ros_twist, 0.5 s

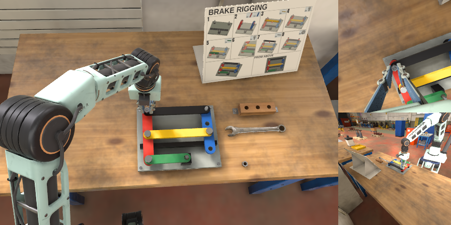R 478 -280 933, 0 -1 -100, -27 -96 1, 18. Base. Camera 76 -222 1812, 38 -14 -91, -23 -97 5

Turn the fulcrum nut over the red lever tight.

twist: {linear: {x: 0.000, y: 0.000, z: 0.000}, angular: {x: 0.00, y: 0.00, z: -0.06}}
gripper: {position: 0.031}
cmd_vel: {linear: {x: 0.000, y: 0.000}, angular: {z: 0.000}}
